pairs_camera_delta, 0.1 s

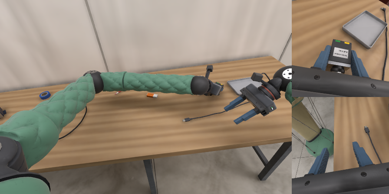R 325 65 607, -73 60 34, -17 -63 75, 56. L 374 -53 857, 69 -1 72, 65 44 -62, 44. Camera 607, -11 -75 -65

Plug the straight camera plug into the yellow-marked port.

R: position x=-1 y=+0 z=+1 | L: position x=-31 y=-6 z=-21 rotation rx=+0.8 ry=+5.6 rz=+4.9 grip=-16
